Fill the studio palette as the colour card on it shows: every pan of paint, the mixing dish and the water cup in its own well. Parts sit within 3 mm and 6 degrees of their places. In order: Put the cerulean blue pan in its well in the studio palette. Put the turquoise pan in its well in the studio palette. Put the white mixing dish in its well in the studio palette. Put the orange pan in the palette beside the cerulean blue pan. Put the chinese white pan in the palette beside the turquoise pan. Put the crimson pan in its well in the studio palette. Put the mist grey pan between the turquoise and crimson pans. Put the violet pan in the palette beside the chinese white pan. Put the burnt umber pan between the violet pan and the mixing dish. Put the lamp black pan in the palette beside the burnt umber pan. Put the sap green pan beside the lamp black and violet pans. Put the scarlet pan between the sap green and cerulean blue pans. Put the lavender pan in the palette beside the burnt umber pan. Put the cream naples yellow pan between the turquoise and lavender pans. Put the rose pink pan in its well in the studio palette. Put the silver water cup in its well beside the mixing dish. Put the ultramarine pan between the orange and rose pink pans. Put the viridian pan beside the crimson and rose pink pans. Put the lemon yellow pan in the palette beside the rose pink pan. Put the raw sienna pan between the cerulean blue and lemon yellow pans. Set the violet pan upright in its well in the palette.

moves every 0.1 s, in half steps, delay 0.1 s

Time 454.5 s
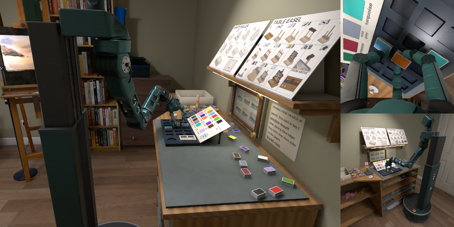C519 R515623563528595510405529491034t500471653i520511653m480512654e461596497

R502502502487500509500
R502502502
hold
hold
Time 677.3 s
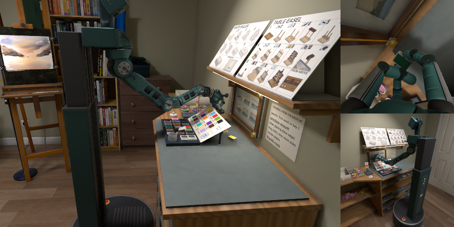C519 R593610602559578520425562476034t500530607i520511653m480512652e494588551

R432424491505500460500
R417430488503500464500
R401448485502502478500
R391466482499506492500
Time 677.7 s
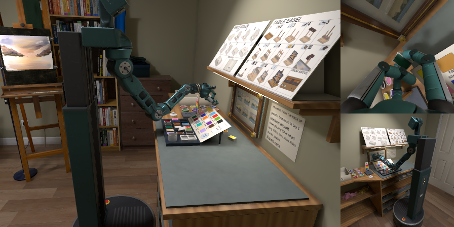C519 R578594599578559522445581480034t500530607i520511653m480512652e479602546

R383484482498508504500
R379500481495510514500
R377512479495512520500
R377520481492512526500
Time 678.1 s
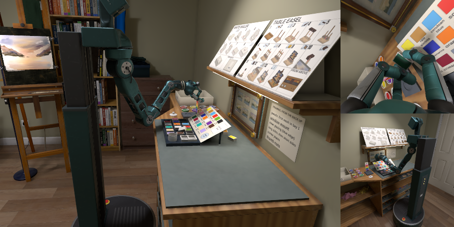C519 R552591595576562516440578482034t500530607i520511653m480512652e465609543

R379528481492510527500
R381536481492510529500
R383544482490512529500
R385548482490512529500
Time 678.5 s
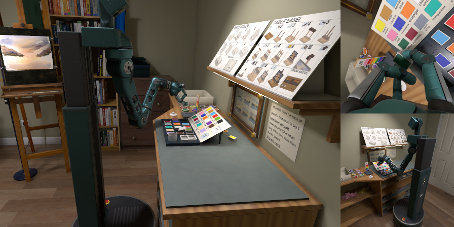C519 R526598590564576508425564484034t500530607i520511653m480512652e455613543

R391558484492512526500
R403566487493512520500
R431562489493508510500
R456552495494504502500
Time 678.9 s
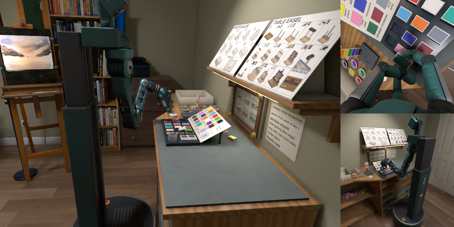C519 R503611586552585499415552488034t500530607i520511653m480512652e446615539

R480530499
R494512500
R500502500
hold
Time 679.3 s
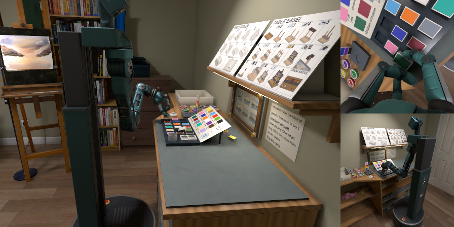C519 R500616586552585496415552488034t500530607i520511653m480512652e443616535

R500500500
R500514500500502502500
R500528502
R500526502
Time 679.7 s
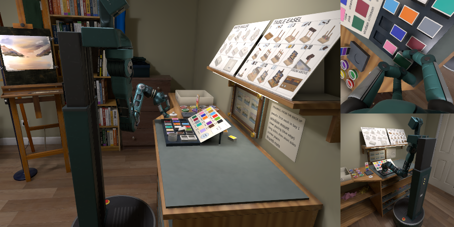C519 R500618586552586496415551488034t500530607i520511653m480512652e443616534

R500518500
R500512500
R500508500
R498504502500500502500
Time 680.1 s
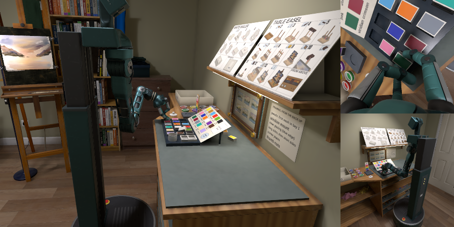C519 R500622586552586496415551488034t500530607i520511653m480512652e442617532

R498504502500500506500
R500502502499500508500
R502502500499500510500
R502500500499500508500
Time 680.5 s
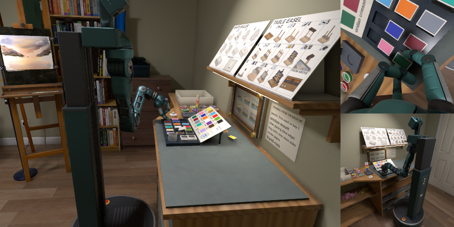C519 R500623586548588495413547488034t500530607i520511653m480512652e443617533

hold
hold
hold
Ri504503500m496503500
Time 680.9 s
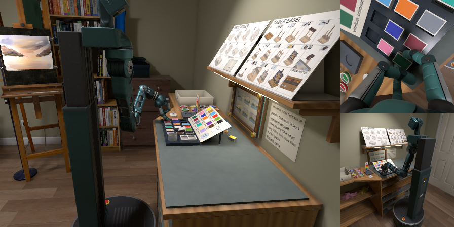C519 R500623586545589495411545488034t500530607i520511653m480512652e444617534

Ri506503500m495503500
Ri505503499m495503499
Ri504502500m496502500
Ri501500500m499500500
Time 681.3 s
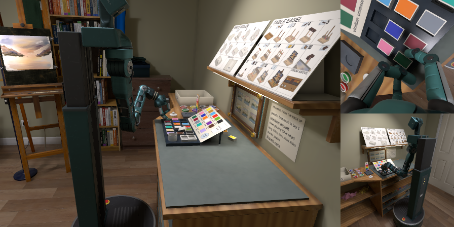C519 R500623586545589495411545488041t500530607i524514653m475514652e444617534

Ri499499500m501499501
Rm502499501
Rm503498501
Rm503498500
Rm503498500
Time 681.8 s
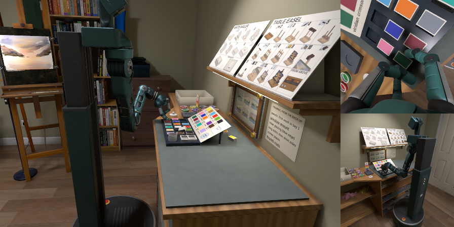C519 R500623586545589495411545488040t500530607i524514653m476514653e444617534

Rm500500499
Rm499501500
Rm498501500
R500490500m498501500e500490500
R500474500e500472500
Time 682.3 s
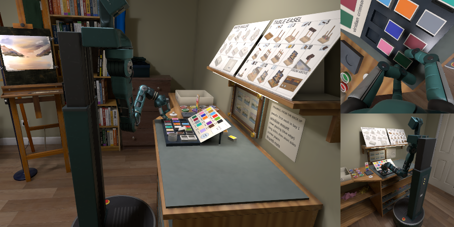C519 R500623586545589495411545488039t500530607i524514653m477513653e444617534

R500460500e500460500
R500458500e500458500
R500464500e500464498
R500480500e500478498
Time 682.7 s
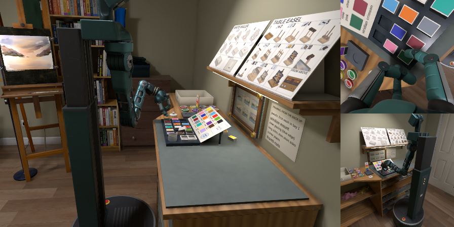C519 R500614586545589495411545488040t500530607i524514653m476514652e444609534

hold
hold
hold
hold
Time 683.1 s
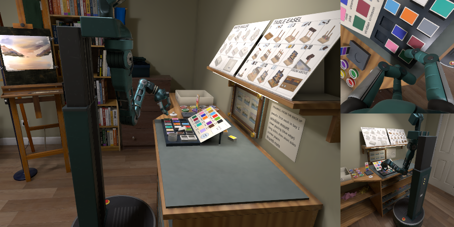C519 R500613586545589495411545488040t500530607i524514653m476514652e444606534

Rt500498504i502501499m503498500
R500500500t500492517m505497500
Rt500491517m510494496
Rt500490517m510494496
Rt500489513m510494495
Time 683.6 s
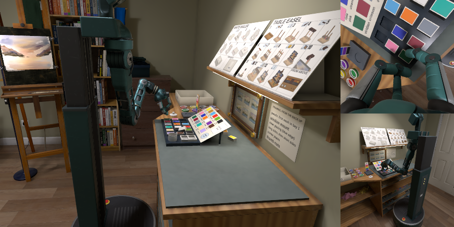C519 R500613586545589495411545488031t500522622i525515652m483510651e444606534

Rt500489511m510494494
Rt500492506m509495494
Rt500492504m509495494
Rt500492504m509495493
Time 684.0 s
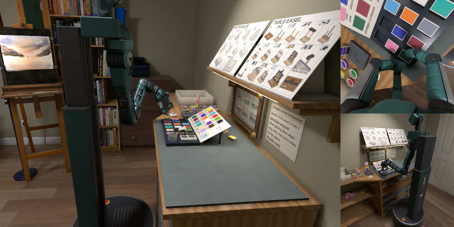C519 R500613586545589495411545488017t500512633i526515652m493504645e444606534

Rt500492504
Rt500494502m509495493
Rt500494502
Rt500494502
Rt500494502m509495493
Rt500494502
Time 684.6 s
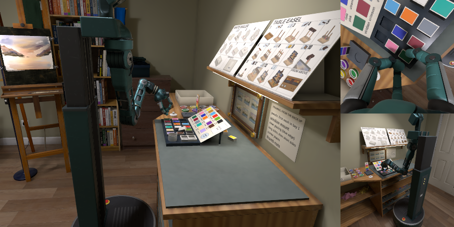C519 R500613586545589495411545488012t500508629i526515652m495503644e444606534

Rt500494502m509495493
Rt500493504
Rt500491506m509495493
Rt500489510
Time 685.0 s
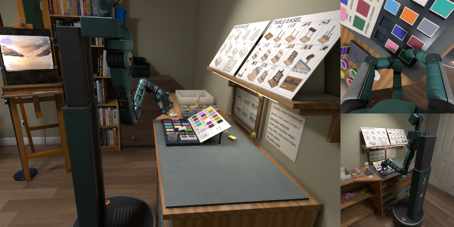C519 R500613586545589495411545488009t500505627i526515652m497502643e444606534

Rt500488512
R502500500502502500500t500487512m508495493
R508498497508508499500
R517494493514516495500t500487511m509495493
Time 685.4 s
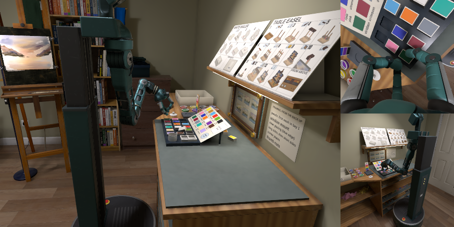C519 R500613586545589496411545490007t500502629i526515652m497502644e444606534

R529490490527528492500t500487511
R539488487537538489500
R547484483543544487500t500487511m509495493
R553482482547548487500t500487511
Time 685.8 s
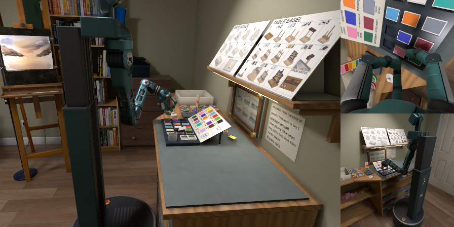C519 R507611584551586504416550521005t500500630i526515652m497502644e445607533

R556482480551548488500
R556482480553548486500t500487511m509495493
R556482480553546486500
R556482480553546488500t500487511
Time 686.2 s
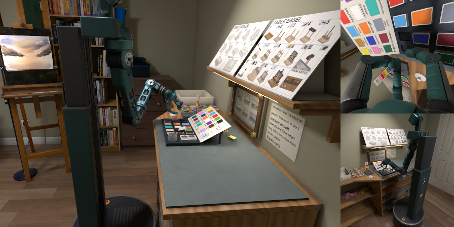C519 R519606580563576516436539566006t500499630i526515652m497502645e447606533

R556480480553546490500t500487510m509495493
R556480478555544490500
R556480478555542488500t500487510
R556480478555542490500t500487510m509495493
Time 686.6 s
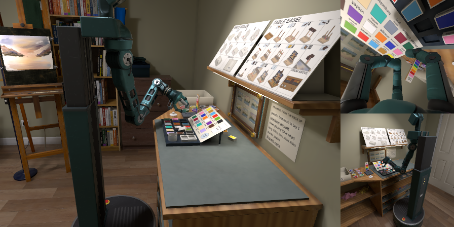C519 R532602576575563521465510593007t500497631i526515652m497501646e452605535

R554482478557542490500t500487510
R554482476557542490500t500487510m509495493
R554482476557540490500t500487508m509495493
R554482476559538490500t500488505m508495493
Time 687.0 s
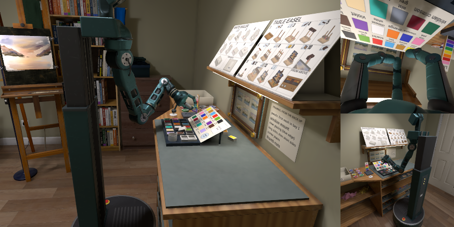C519 R544597570586548520495471595016t500484641i526515652m503498642e457604536

R552484474559538492500t500488504m508495492
R550482474559538492500t500490505m508495492
R550484474559540492500t500491506m507496492
R550486474561540492500t500493505m507496491
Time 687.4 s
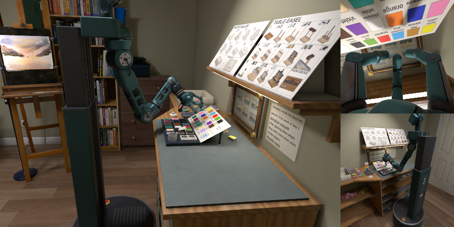C519 R556594565593535512516432572033t500470647i526515652m512493633e464602537

R548488473561538492500t500492505
R548488473561536494500t500496502m503498494
R546490471559538494500t500501500m502499495
R544492471559538494500t500503498m501499495
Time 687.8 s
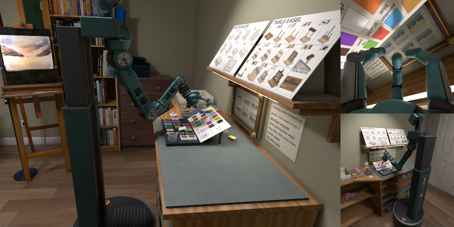C519 R567591559596528498527408528042t500462652i526515652m518490625e471599536

R544494473561538494500t500503498m501499495
R540496475556536496500t500502498m501499495
R523498484534522498500t500502499m501500496
R506498494512508499500t500502499m501500496
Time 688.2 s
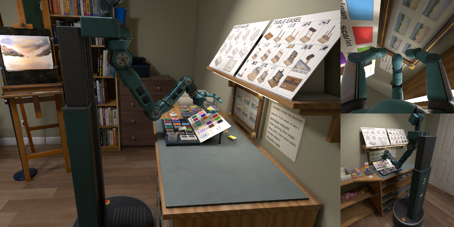C519 R575590553595528483525405481041t500466650i526515652m519489619e478597535

Rt500501499m500500496
Rm500500496
R502502498502502500500t500501499m500500496
R517502489524516500500t500501499m500500496
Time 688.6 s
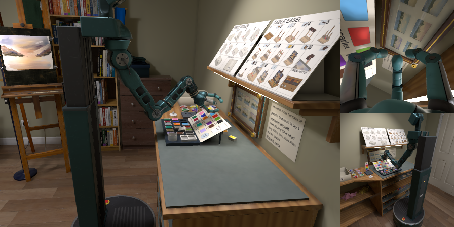C519 R576590552594528483524405478040t500467648i526515652m519489614e478596535

R533502480546530497500t500501499m500500496
R538502477554536496500t500501499m500500496
R536504477554538496500t500502499m500500496
R534506476554540496500t500502499m500500496
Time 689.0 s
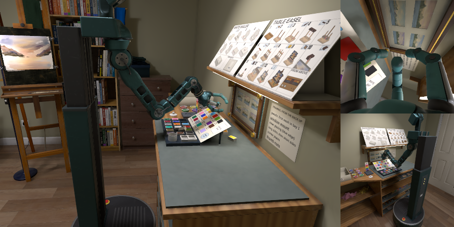C519 R582591548590534472514418445039t500469647i526515652m520489609e482595534

R532508476554540496500t500502499m500500496
R532512474554542496500t500501499m500500496
R532514476554544498500t500501499m500500496
R530516476554544498500m500500496
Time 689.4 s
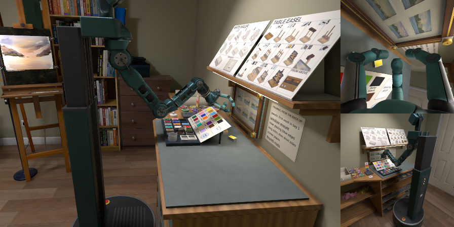C519 R589593542580545461489447416038t500471646i526515652m519489604e487592532

R528518478554544498500m499500496
R524522476554546500500m499500496
R522524477552548502500
R518528479550548504500
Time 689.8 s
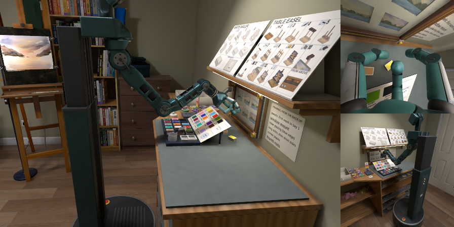C519 R595598537566562457458483411037t500471645i526515652m519489599e492589530

R515528481546546503500
R511530483542544507500
R509532483539542509500
R503534484537540513500
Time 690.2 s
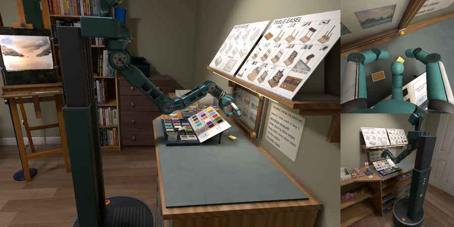C519 R597605533548579461430508429037t500471645i526515652m519489599e496585529

R499534484533538516500
R495538486530536522500
R493538487528532526500
R489536487522526528500
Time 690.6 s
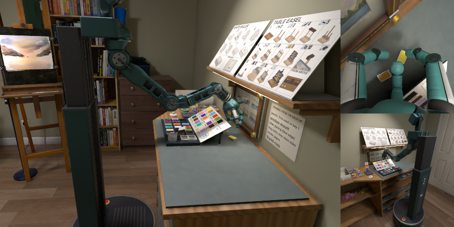C519 R596613530526592471412511455037t500471645i526515652m519489599e502579527

R487532489520520530500
R489528491516514527500
R490522493514510525500
R492518497513508521500
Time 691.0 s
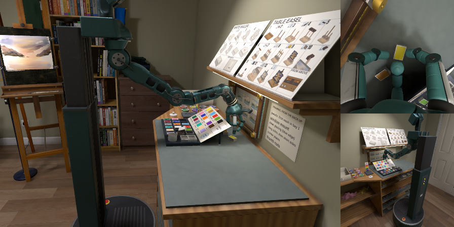C519 R593620528502598482405497468037t500471645i526515652m519489599e509571524

R494514496511506517500
R494510498507504513500
R494504498505502508500
hold
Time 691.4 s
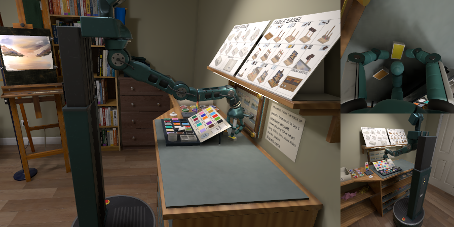C519 R591623528490599490405487471037t500471645i526515652m519489599e514562522

hold
R500500502500500500500
hold
hold
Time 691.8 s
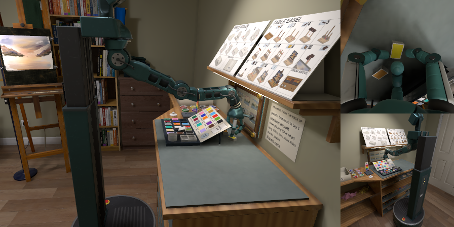C519 R591623528489599490405486472037t500471645i526515652m519489599e515561522

R500508500
R500514500
R498518498
R498520498
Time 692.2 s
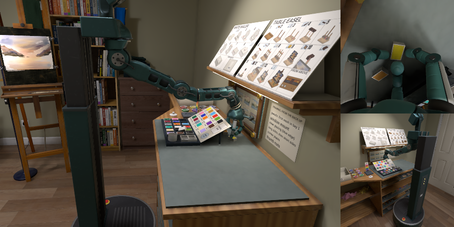C519 R591625528489599490405486471037t500471645i526515652m519489599e515561522

R498520498
R498514498
hold
R500502500
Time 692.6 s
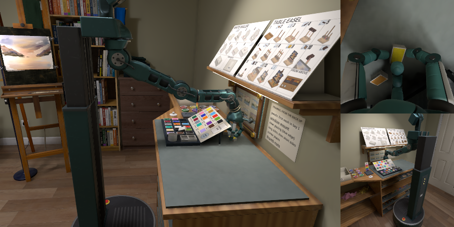C519 R591629527489599490405486472037t500471645i526515652m519489599e515561522

hold
hold
Rt500507499i495497501
hold
Ri495497500
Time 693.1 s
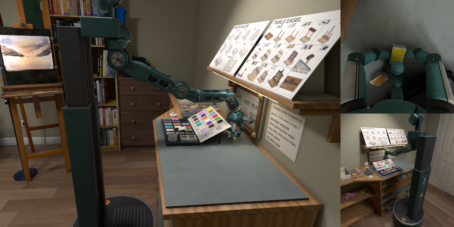C519 R591629527489599490405486471036t500473645i525514652m519489599e515561522

Rt500503499i495497499
Rt500503497i493496498
Rt500503498i493496499
Rt500503498i493496499
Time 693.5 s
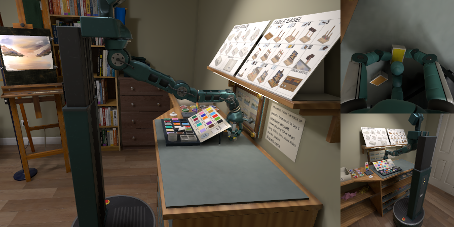C519 R591629527489599490405487472030t500478644i522513653m519489599e515561522

Rt500504497i492495498
Ri490494496
hold
hold
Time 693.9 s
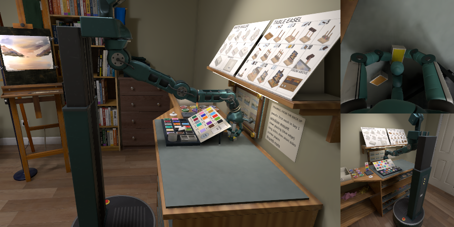C519 R591629527489599490405487472029t500478643i521512654m519489599e515561522

R502482502
R504466504
R508468505498500494500
R508478505497498486500
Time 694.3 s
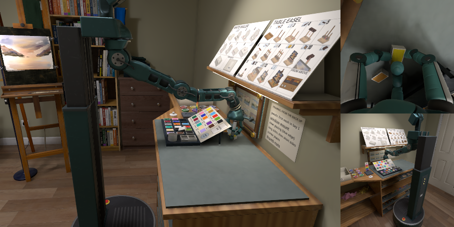C519 R591625528489599490405487471029t500477643i520512654m519489599e515561522

R508482507495498482500
R509482509496498478500
R509478513498496476500
R507472517498496472500
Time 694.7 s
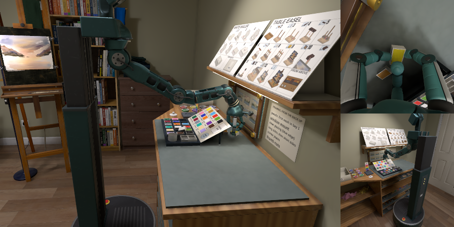C519 R594620529502599488404499470029t500477643i520512654m519489599e510570523

R506462523498496468500
R502454530497494464500
R489440547497492464500
R472432560498490468500
